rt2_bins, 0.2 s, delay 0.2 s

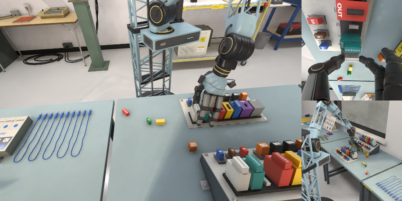R 615 -116 95, -9 -28 -96, 94 -35 1, 39, tips 0 -32 175, 30 95 177, 0 31 178, -30 95 176. Camera 964 -509 585, -67 30 -68, 44 90 -3

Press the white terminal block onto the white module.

0 127 127 140 128 128 128 173 128 123 129 128 135 125 128 133 128 128 135 124
